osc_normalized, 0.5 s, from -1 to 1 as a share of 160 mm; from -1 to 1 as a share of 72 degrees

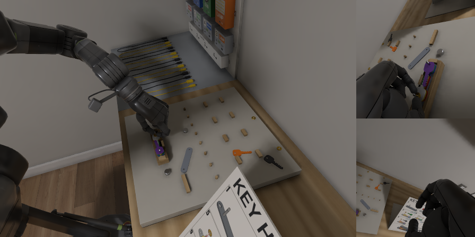R 298 46 563, 0 0 -100, 100 0 0, 11, tips 18 29 106, 17 65 108, 6 44 74, -10 40 66, -21 39 60. L 356 215 56, -1 1 -100, -89 45 1, 2, tips 18 -34 106, 18 -57 108, 6 -45 62, -11 -43 56, -22 -42 51. Base. Camera 472 -204 533, -8 71 -70, 99 -1 -12

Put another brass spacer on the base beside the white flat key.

[0.000, 0.000, 0.000, 0.000, 0.000, 0.000, 0.77, 0.000, 0.000, 0.000, 0.000, 0.000, 0.000, 0.000, 0.000, 0.000, 0.000, 0.000, 0.000, 0.000, 0.000, 0.000, -0.004, -0.002, 0.000, 0.003, 0.009, 0.000, 0.90, -0.003, 0.053, 0.018, -0.007, -0.052, 0.023, 0.000, 0.000, 0.000, 0.000, 0.000, 0.000, 0.000, 0.000, 0.000, 0.000, 0.000, 0.000]
